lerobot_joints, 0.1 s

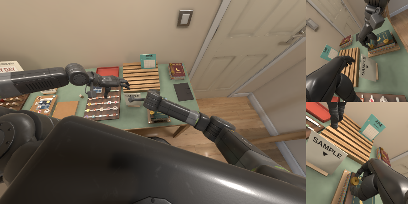R joints 41 2 -80 98 7 -88 70, 353 128 79, 0 1 -100, 97 25 0, 15, tips 15 25 124, 15 67 126, 6 44 74, -10 40 66, -21 39 59. L joints 95 94 -120 128 79 -34 -9, 306 316 162, 0 0 -100, -73 68 0, 96, tips 15 23 117, 21 -117 118, 4 -118 119, -13 -118 115, -28 -115 94. Torso joints 395. Base. Head 17 62. Camera 51 24 668, 45 13 -88, 29 -96 0
{"right_j1.pos": 41.0, "right_j2.pos": 2.1, "right_j3.pos": -80.4, "right_j4.pos": 98.4, "right_j5.pos": 6.8, "right_j6.pos": -88.1, "right_j7.pos": 69.8, "right_grip.pos": 15, "right_thumb_x.pos": 15.0, "right_thumb_y.pos": 25.3, "right_thumb_z.pos": 123.9, "right_index_x.pos": 15.4, "right_index_y.pos": 66.6, "right_index_z.pos": 125.5, "right_middle_x.pos": 6.2, "right_middle_y.pos": 43.5, "right_middle_z.pos": 73.9, "right_ring_x.pos": -9.8, "right_ring_y.pos": 39.9, "right_ring_z.pos": 65.5, "right_little_x.pos": -21.0, "right_little_y.pos": 38.8, "right_little_z.pos": 59.3, "left_j1.pos": 94.8, "left_j2.pos": 94.1, "left_j3.pos": -120.5, "left_j4.pos": 128.5, "left_j5.pos": 79.0, "left_j6.pos": -33.8, "left_j7.pos": -9.5, "left_grip.pos": 100, "left_thumb_x.pos": 15.0, "left_thumb_y.pos": 23.3, "left_thumb_z.pos": 117.1, "left_index_x.pos": 21.0, "left_index_y.pos": -117.0, "left_index_z.pos": 117.7, "left_middle_x.pos": 3.9, "left_middle_y.pos": -117.5, "left_middle_z.pos": 118.9, "left_ring_x.pos": -12.5, "left_ring_y.pos": -118.0, "left_ring_z.pos": 114.9, "left_little_x.pos": -28.3, "left_little_y.pos": -114.8, "left_little_z.pos": 94.4, "t1.pos": 395.4, "forward.pos": 0.0, "left.pos": 0.0, "turn_left.pos": 0.0, "pan.pos": 16.9, "tilt.pos": 61.9}

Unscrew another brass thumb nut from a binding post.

{"right_j1.pos": 41.0, "right_j2.pos": 2.0, "right_j3.pos": -80.5, "right_j4.pos": 98.1, "right_j5.pos": 6.8, "right_j6.pos": -88.2, "right_j7.pos": 69.7, "right_grip.pos": 12, "right_thumb_x.pos": 15.0, "right_thumb_y.pos": 27.7, "right_thumb_z.pos": 124.0, "right_index_x.pos": 15.4, "right_index_y.pos": 65.4, "right_index_z.pos": 125.3, "right_middle_x.pos": 6.2, "right_middle_y.pos": 43.6, "right_middle_z.pos": 74.1, "right_ring_x.pos": -9.8, "right_ring_y.pos": 40.0, "right_ring_z.pos": 65.7, "right_little_x.pos": -20.7, "right_little_y.pos": 38.8, "right_little_z.pos": 59.3, "left_j1.pos": 94.8, "left_j2.pos": 94.1, "left_j3.pos": -120.5, "left_j4.pos": 128.5, "left_j5.pos": 78.9, "left_j6.pos": -33.8, "left_j7.pos": -9.4, "left_grip.pos": 100, "left_thumb_x.pos": 15.1, "left_thumb_y.pos": 23.0, "left_thumb_z.pos": 117.2, "left_index_x.pos": 21.1, "left_index_y.pos": -116.9, "left_index_z.pos": 117.1, "left_middle_x.pos": 3.9, "left_middle_y.pos": -118.3, "left_middle_z.pos": 118.5, "left_ring_x.pos": -12.6, "left_ring_y.pos": -117.9, "left_ring_z.pos": 114.6, "left_little_x.pos": -28.1, "left_little_y.pos": -115.2, "left_little_z.pos": 94.1, "t1.pos": 395.4, "forward.pos": -0.1, "left.pos": -0.1, "turn_left.pos": 0.0, "pan.pos": 16.9, "tilt.pos": 61.9}
